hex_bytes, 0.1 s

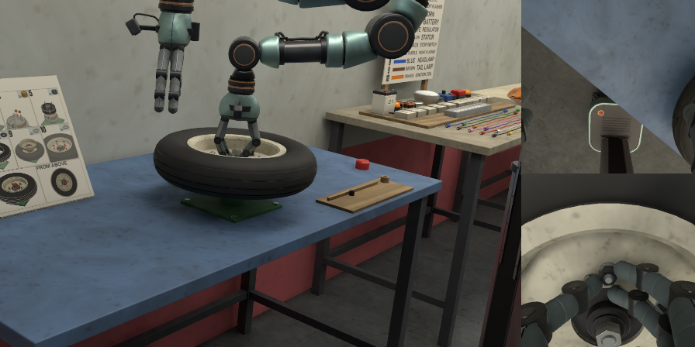R -22 392 1523, 0 100 0, -100 0 -2, 6, tips 0 -14 146, 12 13 147, -12 7 147. L -139 213 1212, 0 100 0, -1 0 100, 126, tips 0 75 145, 12 -74 147, -12 -74 147. Base. Camera 528, 2 27 96, 100 -9 0

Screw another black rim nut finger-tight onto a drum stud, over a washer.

7FA7F7802800800800FFE8008617CA8007B27D78007BB7DA800800800800800800000800800800800800800800800800800800800
